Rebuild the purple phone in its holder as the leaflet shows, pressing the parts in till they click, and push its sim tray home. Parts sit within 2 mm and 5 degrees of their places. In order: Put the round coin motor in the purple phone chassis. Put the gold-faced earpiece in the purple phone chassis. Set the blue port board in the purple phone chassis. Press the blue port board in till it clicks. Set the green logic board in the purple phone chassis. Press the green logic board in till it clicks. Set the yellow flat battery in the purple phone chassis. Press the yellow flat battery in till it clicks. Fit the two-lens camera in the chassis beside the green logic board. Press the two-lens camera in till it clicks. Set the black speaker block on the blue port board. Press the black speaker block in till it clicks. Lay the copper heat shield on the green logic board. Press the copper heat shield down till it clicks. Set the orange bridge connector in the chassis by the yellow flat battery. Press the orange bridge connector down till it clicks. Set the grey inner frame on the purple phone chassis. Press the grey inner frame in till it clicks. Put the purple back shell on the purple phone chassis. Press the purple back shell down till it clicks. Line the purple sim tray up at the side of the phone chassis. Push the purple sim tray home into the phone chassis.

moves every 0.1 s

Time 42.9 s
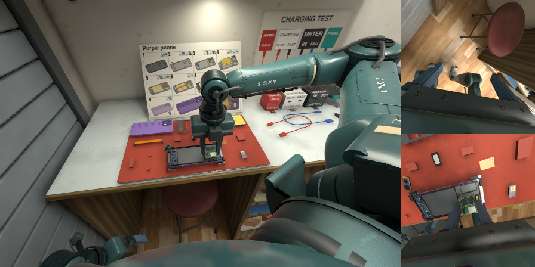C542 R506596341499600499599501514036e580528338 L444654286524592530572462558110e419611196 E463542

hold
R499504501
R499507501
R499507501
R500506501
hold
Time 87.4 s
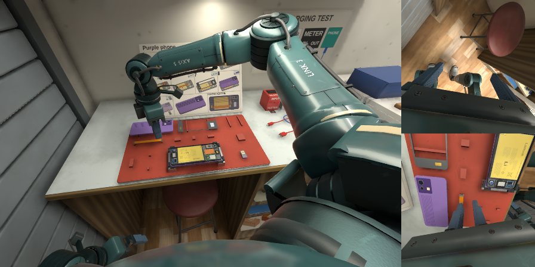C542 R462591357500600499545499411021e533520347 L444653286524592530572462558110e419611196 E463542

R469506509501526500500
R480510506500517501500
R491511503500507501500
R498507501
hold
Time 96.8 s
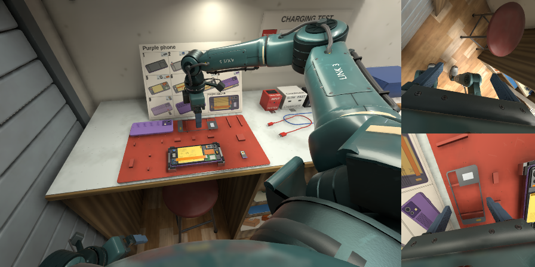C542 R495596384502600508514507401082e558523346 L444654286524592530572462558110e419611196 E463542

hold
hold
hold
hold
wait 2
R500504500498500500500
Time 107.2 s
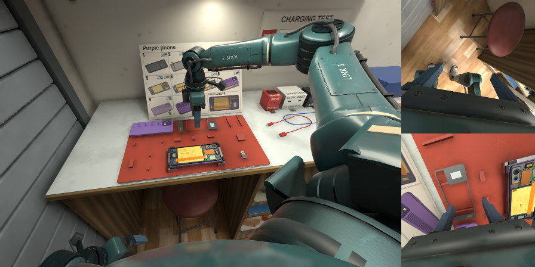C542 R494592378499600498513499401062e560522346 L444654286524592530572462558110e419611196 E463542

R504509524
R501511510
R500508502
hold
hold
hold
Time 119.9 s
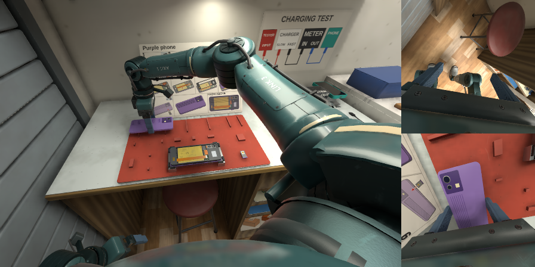C542 R452597379499600500514500401076e518529346 L444654286524592530572462558110e419611196 E463542

R524481480
R534492472e543481505
R538499468e546485503
R539499466e544489501
R539500466e544491498
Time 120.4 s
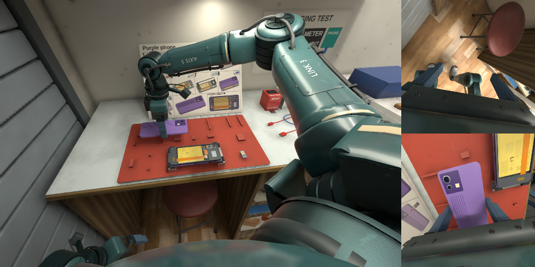C542 R469592364498600500514500401076e540520347 L444654286524592530572462558110e419611196 E463542

R539500467
R539500467
R538501467
R536502469
R531504474
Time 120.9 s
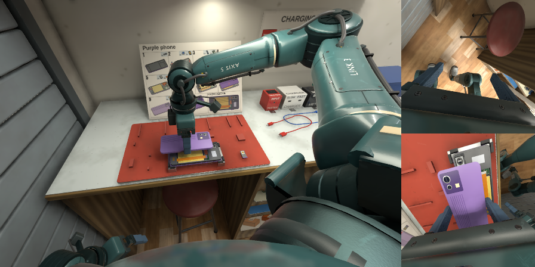C542 R489592347498600500514500401076e562519344 L444653286524592530572462558110e419611196 E463542

R519507483
R509510492
R502508498
hold
R500500500500500499500
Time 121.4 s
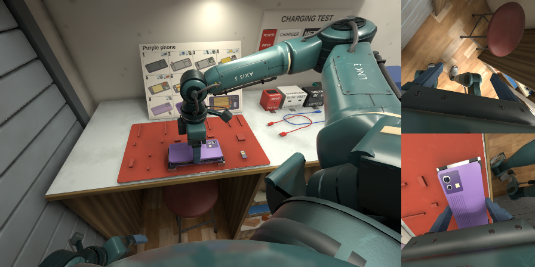C542 R494596342499600499514500401076e567521343 L444653286524592530572462558110e419611196 E463542

Re498496500
hold
hold
hold
R500501501
R500504501
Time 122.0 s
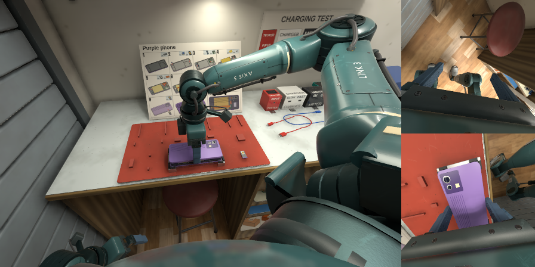C542 R494596342499600499514499401076e566521343 L444654286524592530572462558110e419611196 E463542

R500506501500499500500
R500505500
R500503500
R500502500
R500502500
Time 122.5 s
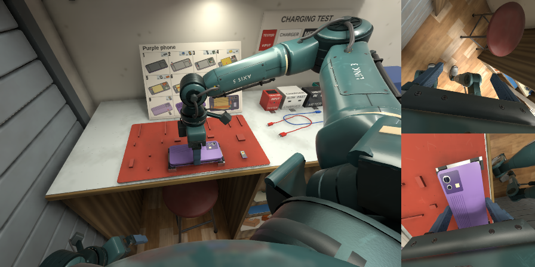C542 R494598342499600499515499401076e566521344 L444654286524592530572462558110e419611196 E463542

R500500500
hold
hold
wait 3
R500500500500500500507
hold
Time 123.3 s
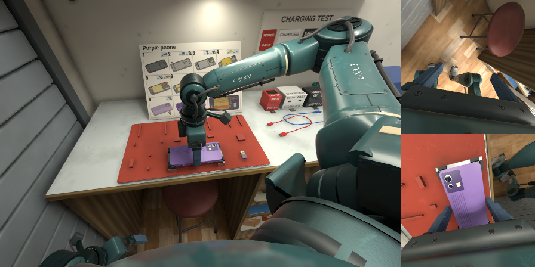C542 R494598342499600499514499401080e566521344 L444654286524592530572462558110e419611196 E463542

hold
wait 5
R500498500
R500496500
R500495500
R500495499500501500500
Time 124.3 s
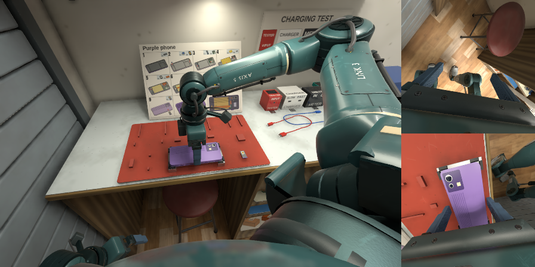C542 R494597342499600499514499401083e566521343 L444654286524592530572462558110e419611196 E463542

hold
R500499500
hold
R500500500500500500465
hold
hold
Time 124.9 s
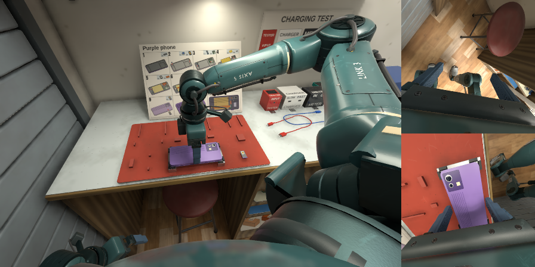C542 R494596342499600499514499401073e566521343 L444654286524592530572462558110e419611196 E463542

hold
hold
hold
hold
hold
R500502500
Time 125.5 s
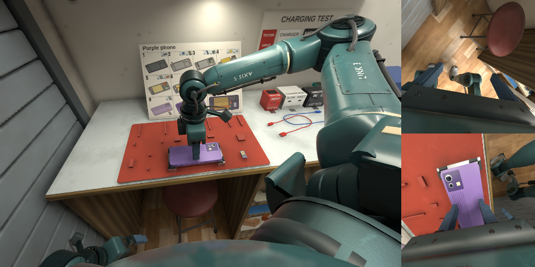C542 R494596342499600499514499401048e566521343 L444654286524592530572462558110e419611196 E463542

R500506500
R500509500
R500510500
R500511500
R500511500
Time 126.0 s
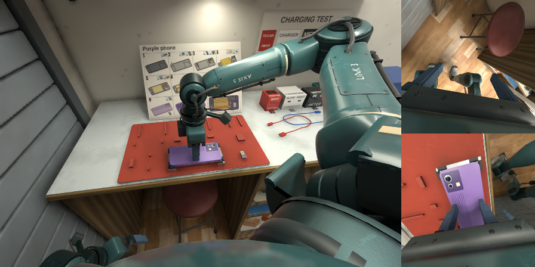C542 R494598342499600500514500401048e566522344 L444654286524592530572462558110e419611196 E463542

hold
hold
R500503500
R500496500
R500489500500499500500
R502484500500496501500
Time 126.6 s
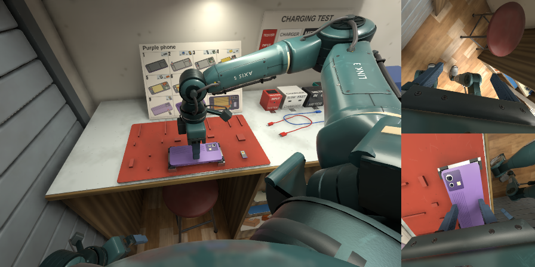C542 R494595342500600500514500401048e566521343 L444654286524592530572462558110e419611196 E463542

R512487500500486501500
R523492501500474500477
R530496502500468500500e530507487
R531499502500466500500
R530500502500465500500
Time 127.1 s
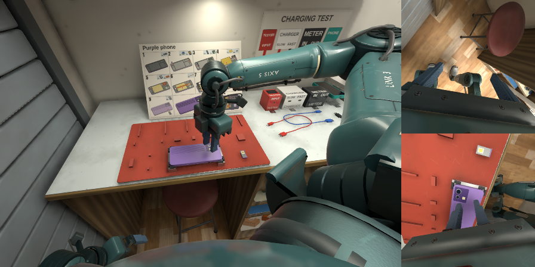C542 R507591343499600500561500421025e580524338 L444653286524592530572462558110e419611196 E463542

R530500501500465499500
R530500501500465499500
R530500502500465500500
R531500502500465500500
R531501502500465500500
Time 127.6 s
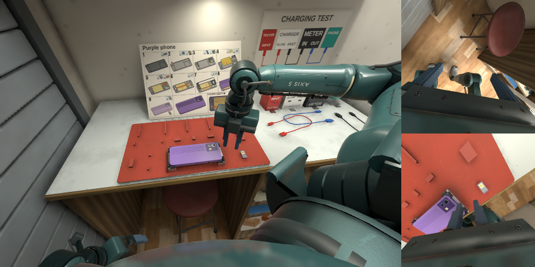C542 R524591343499600499597501474025e596535327 L444653286524592530572462558110e419611196 E463542

R530503501500466500500
R528506501500468499500
R519510501500478499500
R509512501500489500500
R503509500
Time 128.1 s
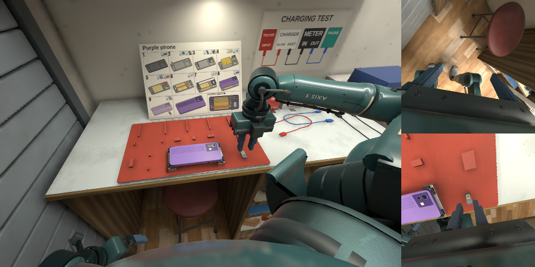C542 R534596344498600499599502515025e604544317 L444653286524592530572462558110e419611196 E463542

hold
hold
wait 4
R500503500
R500508500
R501512500500500499500
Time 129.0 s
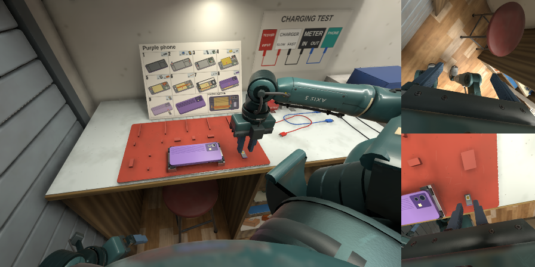C542 R534598344499600499599502514025e604544317 L444653286524592530572462558110e419611196 E463542

R501514500
R500512500
R500508501
R500504500
hold
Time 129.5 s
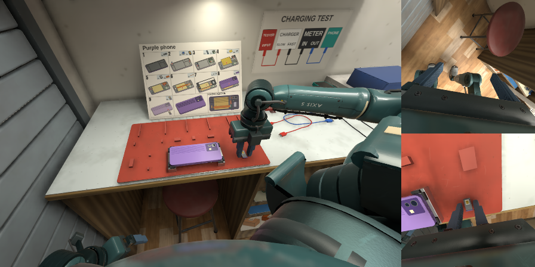C542 R534603344500600499599501514025e604543317 L444653286524592530572462558110e419611196 E463542

hold
R500500500500500500497
hold
R500500500500500500497
hold
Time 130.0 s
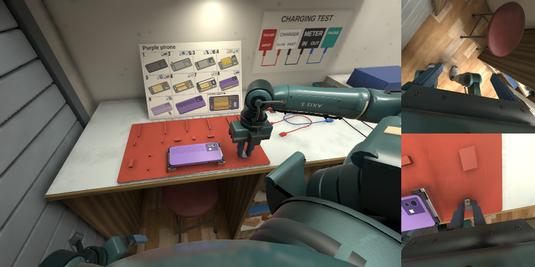C542 R534603344500600499599501514019e604543318 L444653286524592530572462558110e419611196 E463542

R500500500500500500497
hold
R500500500500500500497
hold
R500500500500500500497
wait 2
R500495500
